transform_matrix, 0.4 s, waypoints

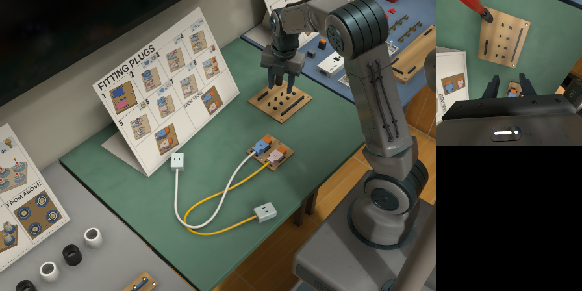R 490 -149 891, 0 1 -100, -95 -31 0, 44. Base. Camera -127 784 1932, 44 -48 -76, -75 -66 -2
matrix: 0.305 -0.952 -0.002 0.490 -0.952 -0.305 0.006 -0.149 -0.007 0.000 -1.000 0.891; gripper: 0.044
base: 0.000 0.000 0.000

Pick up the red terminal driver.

matrix: 0.589 -0.808 -0.001 0.573 -0.808 -0.589 0.005 -0.265 -0.005 -0.002 -1.000 0.940
